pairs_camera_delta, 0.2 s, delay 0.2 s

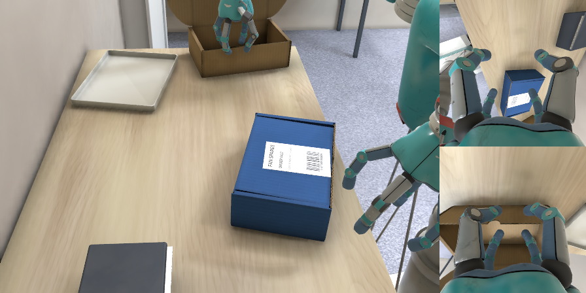R 38 -253 1130, 1 78 62, -86 -31 40, 50, tips 0 -31 123, 32 0 123, 0 32 123, -32 0 123. L 201 80 562, -38 72 58, -68 21 -70, 90, tips 0 51 124, 51 0 123, 0 -51 123, -52 0 124. Base. Camera 573, 0 -79 -61

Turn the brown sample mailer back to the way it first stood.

R: position x=+1 y=+25 z=+16 grip=-10 thumb thumb_x=+0 thumb_y=+4 thumb_z=+0 index index_x=-4 index_y=+0 index_z=+0 middle middle_x=+0 middle_y=-5 middle_z=+0 ring ring_x=+4 ring_y=+0 ring_z=+0 | L: position x=+0 y=+0 z=+0 grip=+1 thumb thumb_x=+0 thumb_y=+0 thumb_z=+0 index index_x=+0 index_y=+0 index_z=+0 middle middle_x=+0 middle_y=+0 middle_z=+0 ring ring_x=+0 ring_y=+0 ring_z=+0 | base forward=+0 left=+0 turn_left=+0.0
